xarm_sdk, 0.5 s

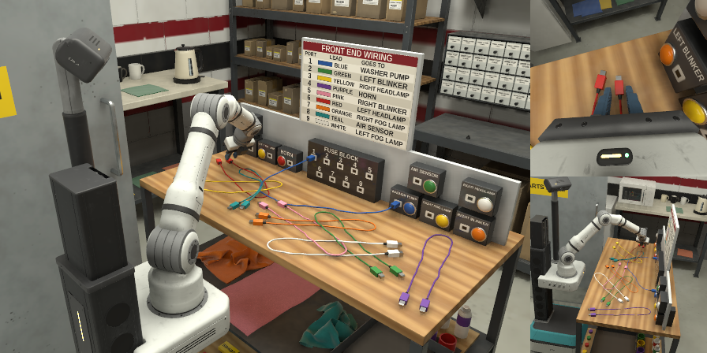R 638 432 36, 13 64 -76, 98 -20 0, 26. Base. Camera -522 -926 748, 64 65 -41, 71 -70 0
arm.set_servo_cartesian([637.6, 431.7, 36.2, 179.7, -40.4, 78.7])
arm.set_gripper_position(199)
base.move(0.0, 0.0, 0.0)

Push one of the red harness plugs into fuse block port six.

arm.set_servo_cartesian([640.9, 443.0, 22.3, 179.7, -40.5, 78.9])
